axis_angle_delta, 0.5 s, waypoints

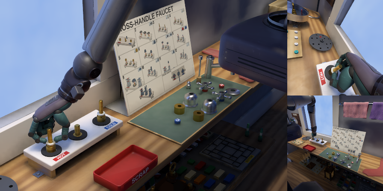R 499 381 73, -13 7 -99, 59 81 -2, 8, tips 18 30 106, 18 63 108, 7 44 67, -10 42 60, -21 40 55. Base. Camera -370 872 734, 64 -61 -47, -69 -73 1

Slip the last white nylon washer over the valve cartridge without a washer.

position: 0.0 0.0 0.0; gripper: 1.4; thumb: 0.0 -0.4 0.1; index: 0.0 0.4 0.0; middle: 0.0 0.0 0.1; ring: 0.0 0.0 0.0; little: 0.0 0.0 0.0
base: 0.0 0.0 0.0
